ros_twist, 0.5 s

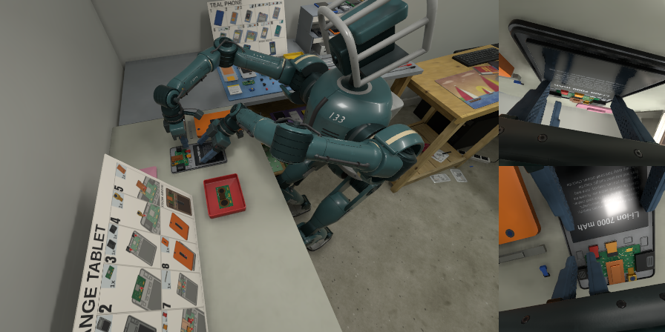R 548 -221 887, -4 0 -100, 17 99 0, 15. L 497 -167 873, 74 -12 -66, 15 99 0, 86. Base. Camera 562 432 1516, -24 -56 -79, -91 41 -1

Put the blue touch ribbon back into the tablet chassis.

right_twist: {linear: {x: 0.007, y: -0.131, z: -0.028}, angular: {x: 0.05, y: 0.26, z: 0.01}}
right_gripper: {position: 0.015}
left_twist: {linear: {x: 0.000, y: 0.000, z: 0.000}, angular: {x: 0.00, y: 0.00, z: 0.00}}
left_gripper: {position: 0.086}
cmd_vel: {linear: {x: 0.000, y: 0.000}, angular: {z: 0.000}}
